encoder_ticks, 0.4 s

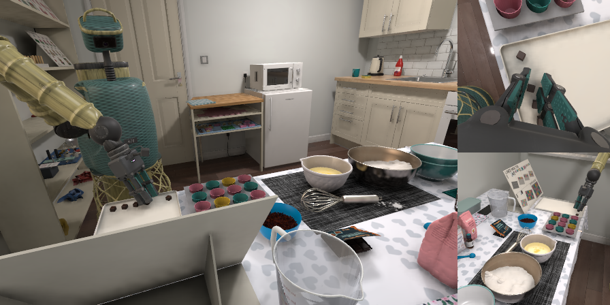R joints 143 25 29 122 -69 -24 28, 687 -82 37, 32 27 -91, 64 -77 -1, 24. Torso joints 398. Base. Camera 1374 -229 424, -77 53 -37, 58 81 -5
3681,2330,2377,3433,1268,1780,2368,24,398,0,0,2048

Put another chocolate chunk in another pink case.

3683,2334,2382,3432,1271,1772,2365,11,399,0,0,2048
